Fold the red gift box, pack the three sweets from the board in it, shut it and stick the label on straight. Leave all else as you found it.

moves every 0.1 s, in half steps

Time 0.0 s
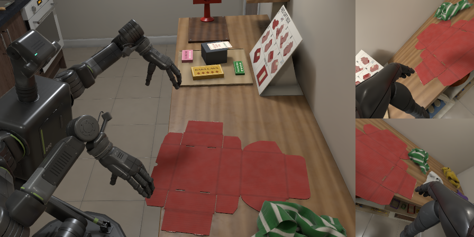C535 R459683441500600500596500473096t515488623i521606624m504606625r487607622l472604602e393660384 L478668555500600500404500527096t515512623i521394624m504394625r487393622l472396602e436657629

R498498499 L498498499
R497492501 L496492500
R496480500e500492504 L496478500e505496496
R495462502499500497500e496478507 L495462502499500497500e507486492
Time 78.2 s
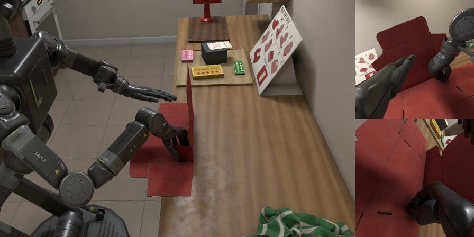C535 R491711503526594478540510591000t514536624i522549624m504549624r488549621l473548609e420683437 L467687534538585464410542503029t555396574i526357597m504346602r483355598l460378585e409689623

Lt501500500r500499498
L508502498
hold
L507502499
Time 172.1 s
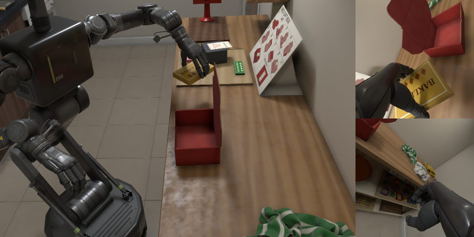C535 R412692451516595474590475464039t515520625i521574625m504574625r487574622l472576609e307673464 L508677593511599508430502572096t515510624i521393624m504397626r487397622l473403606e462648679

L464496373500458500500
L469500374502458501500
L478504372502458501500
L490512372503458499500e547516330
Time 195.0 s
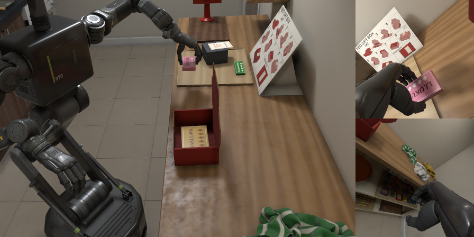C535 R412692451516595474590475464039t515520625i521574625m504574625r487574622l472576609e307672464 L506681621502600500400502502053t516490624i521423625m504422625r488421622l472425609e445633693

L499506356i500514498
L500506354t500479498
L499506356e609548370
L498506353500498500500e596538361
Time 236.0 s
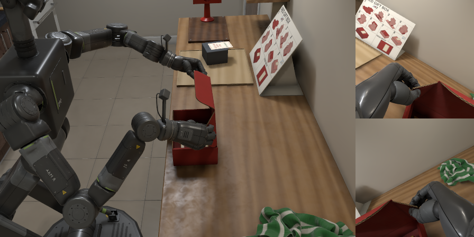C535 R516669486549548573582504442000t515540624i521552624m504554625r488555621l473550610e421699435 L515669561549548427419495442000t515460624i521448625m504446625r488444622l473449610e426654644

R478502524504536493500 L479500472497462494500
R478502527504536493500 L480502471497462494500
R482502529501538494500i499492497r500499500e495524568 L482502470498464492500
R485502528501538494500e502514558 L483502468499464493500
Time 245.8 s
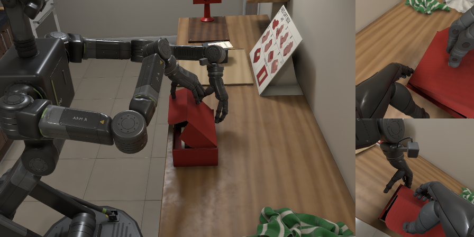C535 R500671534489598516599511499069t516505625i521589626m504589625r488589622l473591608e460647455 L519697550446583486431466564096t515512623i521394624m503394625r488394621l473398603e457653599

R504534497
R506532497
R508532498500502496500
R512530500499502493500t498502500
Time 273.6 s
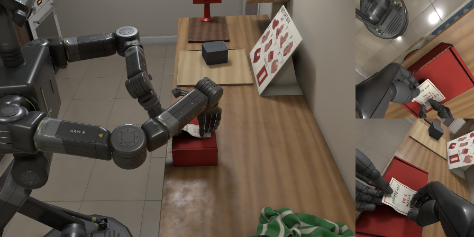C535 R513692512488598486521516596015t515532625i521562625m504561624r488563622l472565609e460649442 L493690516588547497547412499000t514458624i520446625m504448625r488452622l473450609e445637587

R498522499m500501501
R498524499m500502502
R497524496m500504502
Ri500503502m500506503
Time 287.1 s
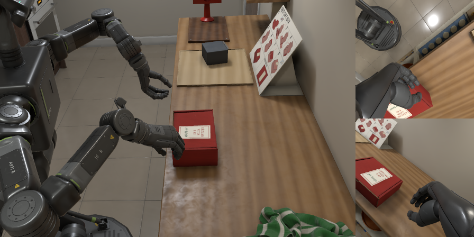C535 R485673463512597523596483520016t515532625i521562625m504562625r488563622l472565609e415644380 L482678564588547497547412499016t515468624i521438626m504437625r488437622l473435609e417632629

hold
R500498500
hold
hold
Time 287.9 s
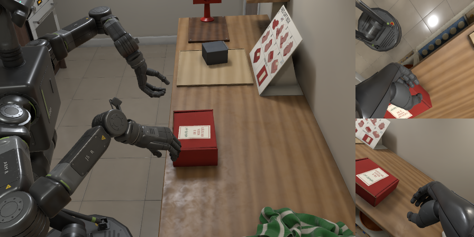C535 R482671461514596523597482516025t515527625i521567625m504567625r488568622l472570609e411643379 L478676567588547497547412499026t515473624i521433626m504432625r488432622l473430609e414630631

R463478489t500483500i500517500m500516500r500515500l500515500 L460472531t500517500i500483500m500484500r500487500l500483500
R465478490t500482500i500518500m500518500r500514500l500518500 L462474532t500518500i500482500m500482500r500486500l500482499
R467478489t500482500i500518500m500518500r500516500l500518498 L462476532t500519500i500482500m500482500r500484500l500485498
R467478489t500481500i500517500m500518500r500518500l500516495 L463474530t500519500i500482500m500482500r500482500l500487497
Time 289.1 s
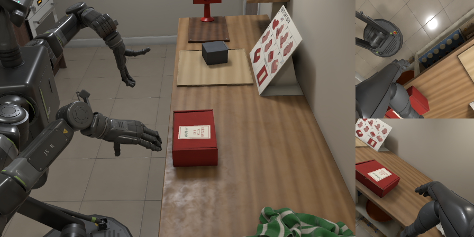C535 R464660455514596523597482516096t515488623i521604625m504606626r487607621l472604602e393634373 L459663582588547497547412499096t514536608i521371608m504372609r488371606l470377587e389628643

Lt502502498m500497498
Lr500499499
hold
Lt500500499
R504500500 L499498502l500499499
hold
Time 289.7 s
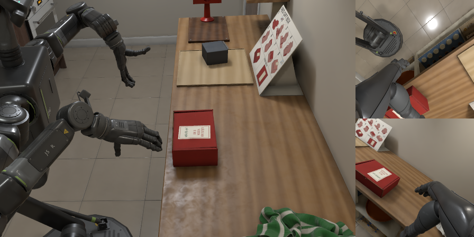C535 R464660455514596523597482516096t515488623i521604625m504606626r487607621l472604602e393634373 L459663582588547497547412499096t515537606i521370607m504370608r488369604l469376584e389628643

hold
hold
hold
hold
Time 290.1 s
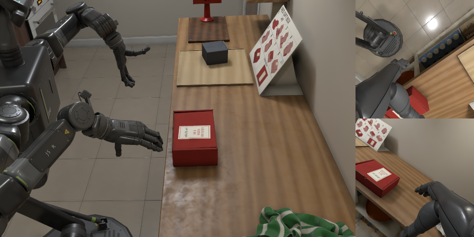C535 R465660454514596523597482516096t515488623i521604625m504606626r487607621l472604602e393635373 L459663582588547497547412499096t515537606i521370607m504370608r488369604l469375583e389628643

hold
hold
hold
hold
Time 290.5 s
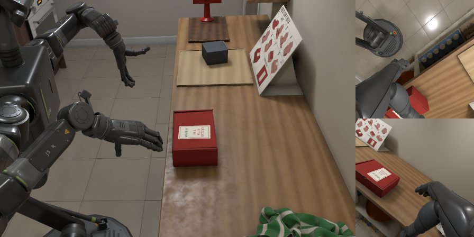C535 R465660454514596523597482516096t515488623i521604625m504606626r487607621l472604602e393635373 L459663582588547497547412499096t515537606i521370607m504370608r488369604l469375583e389628643

hold
hold
hold
hold
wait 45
done
